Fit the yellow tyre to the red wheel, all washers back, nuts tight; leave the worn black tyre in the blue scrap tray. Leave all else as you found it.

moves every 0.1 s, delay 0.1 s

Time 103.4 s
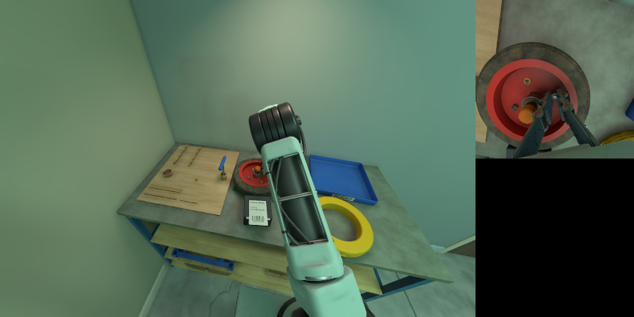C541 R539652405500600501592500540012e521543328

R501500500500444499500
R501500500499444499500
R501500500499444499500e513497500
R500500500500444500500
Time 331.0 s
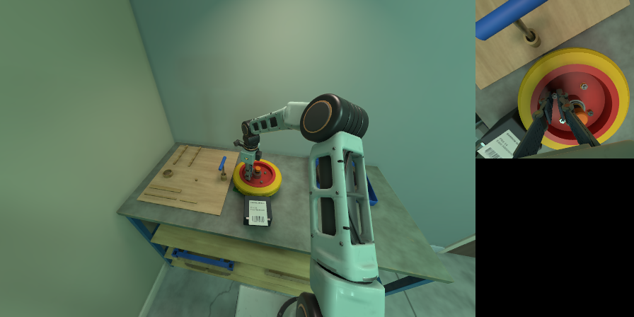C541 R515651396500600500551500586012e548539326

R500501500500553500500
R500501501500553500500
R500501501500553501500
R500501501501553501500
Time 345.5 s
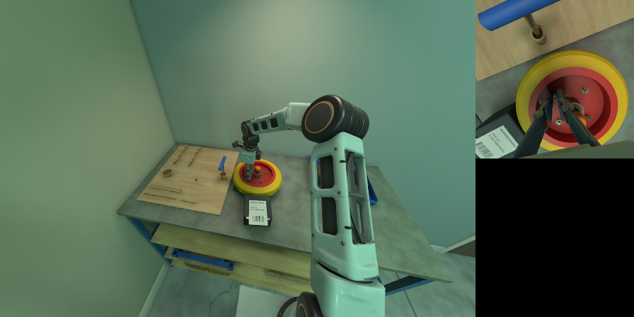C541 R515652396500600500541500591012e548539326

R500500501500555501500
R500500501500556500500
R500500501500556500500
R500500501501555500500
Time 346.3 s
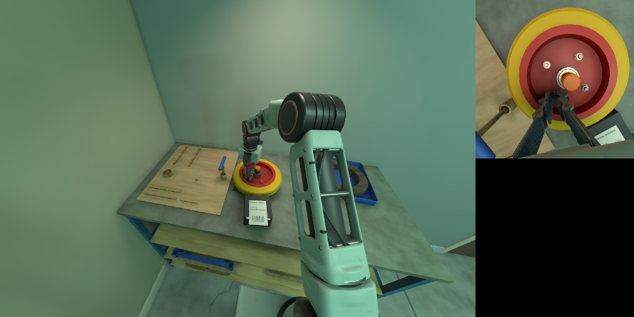C541 R515652396500600500587500451012e533535324

R500500501501555500500
R500500501501556500500
R500500501501555500500
R501500501501555500500
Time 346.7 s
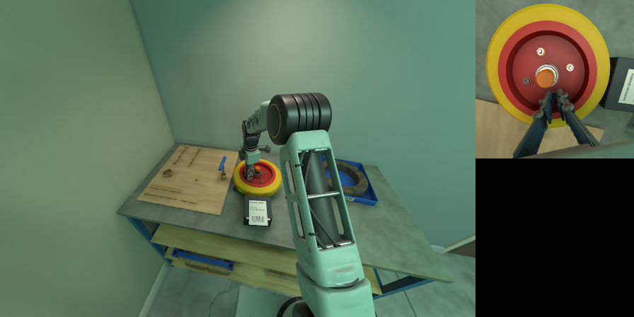C541 R515652396500600500521500402012e527535323

R500500501501556500500
R500501501501556500500
R500501501501556500500
R500501501501555500500
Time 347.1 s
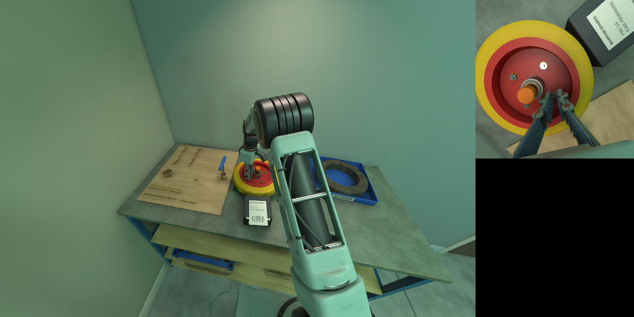C541 R515652396500600500442500419012e520536322

R500501501501552500500
R500500501501533500500
hold
hold
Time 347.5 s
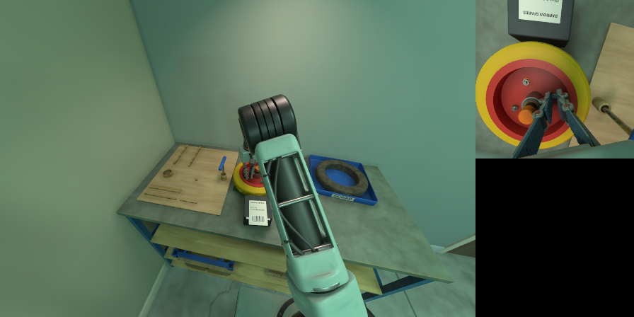C541 R515652396500600500403500475012e514537321

hold
R500500501500498500510
R500499501500494500507
R500500500500475500500
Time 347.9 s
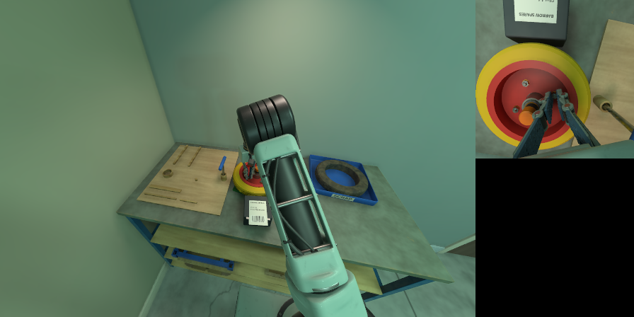C541 R515652397500600500403500476014e513537321

R501500499500455500500
R500500499500445500500
R500500499500444499500
R500500499500444499500
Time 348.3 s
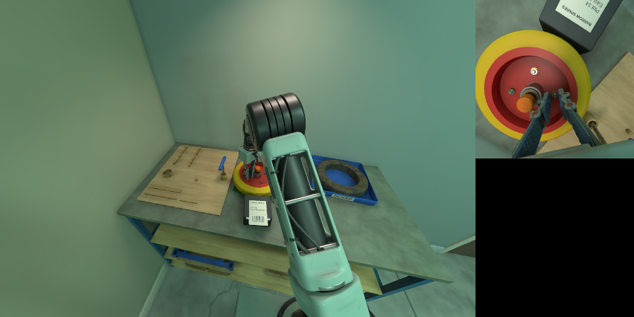C541 R515652397500600500430500428019e518536322

R500500500500444500500e521498503
R501500500500445500500
R501500500500444500500
R499500500499445500500
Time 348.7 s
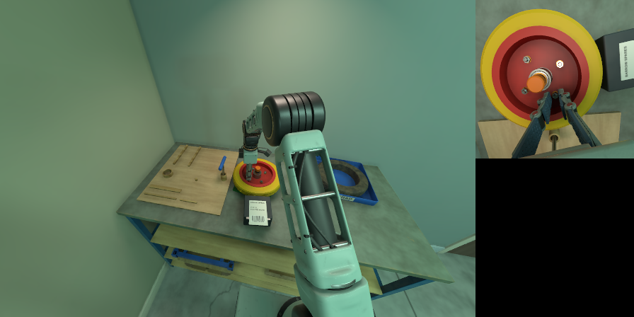C541 R515652396500600501507501400019e526535322

R499500500499444500500
R500500500500444500500
R501500500500444500500
R500500500500445499500
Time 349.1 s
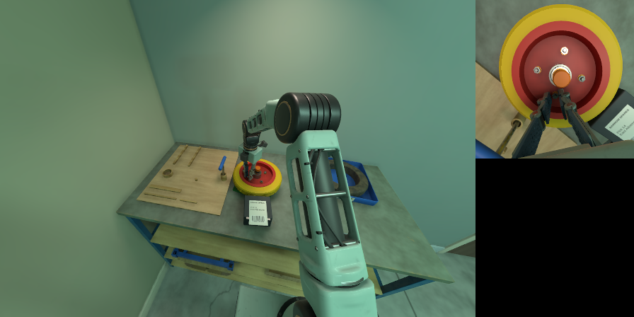C541 R515652396500600500579500439019e533535324

R500501500500445499500
R500500499500444500500
R500500499500444500500
R500500500500445500500
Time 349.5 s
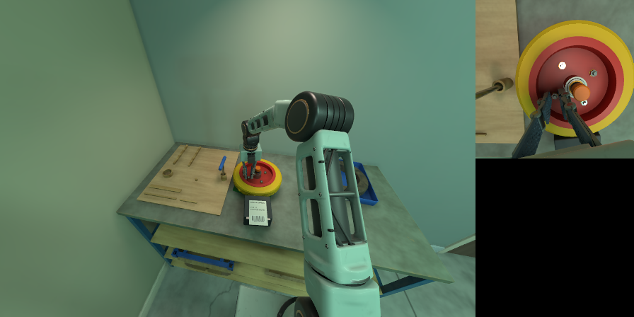C541 R515652396500600501599500517019e540536325

R500501500499444499500e519507505
R500500500500445499500
R500500500500445500500
R500500500500444500500
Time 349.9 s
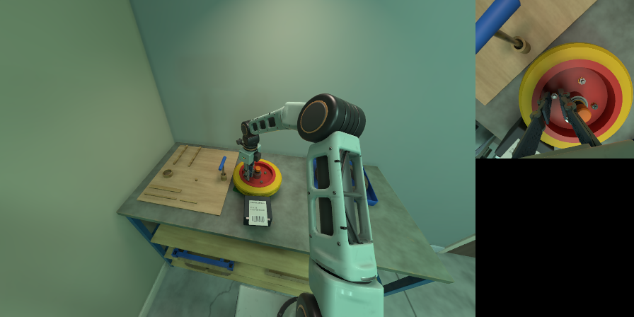C541 R515652396500600500554499584019e547539326

R500500500500444500500
R500500500500445499500
R500500500500444499500
R500501500500445500500
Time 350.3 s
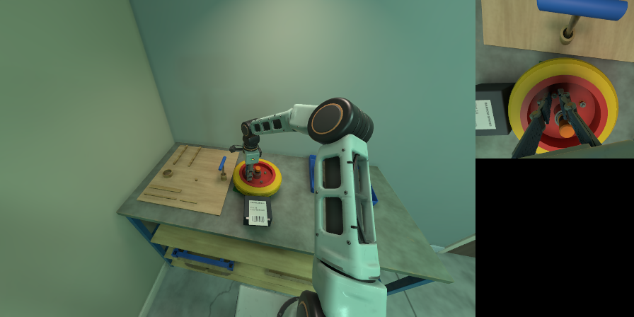C541 R515652396500600501473500596019e553542327

R501500500500444500500
R500500499500444500500e516513504
R499500500500445499500
R500501500500444499500
